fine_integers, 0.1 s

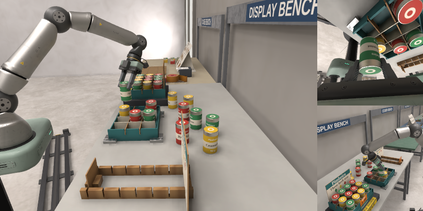R 503 158 175, -43 -36 -83, 64 -77 0, 51. Base. Camera 467 -835 449, 18 91 -36, 98 -21 -5
50302,15758,17492,26583,9611,-8094,5079,0,0,0

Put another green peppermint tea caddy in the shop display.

50283,15660,16892,26575,9623,-8087,4134,1,5,-1
